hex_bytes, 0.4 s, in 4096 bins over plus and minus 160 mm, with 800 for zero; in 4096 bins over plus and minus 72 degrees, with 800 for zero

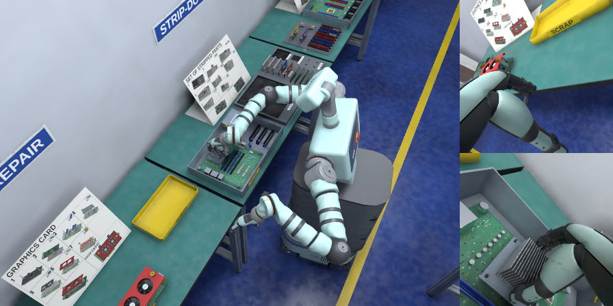R -152 1456 1085, 0 100 1, -86 0 50, 66, tips 12 0 105, 18 78 105, 3 78 105. L -22 1399 651, 0 100 0, 98 0 18, 81, tips 13 10 103, 18 -89 104, 3 -90 105. Base. Camera 1511, -5 80 59, 100 6 0

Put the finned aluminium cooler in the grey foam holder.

7FB80282380080080040D80C8258008007D58018007D5801800800800800800800000800800800800800800800800800800800800
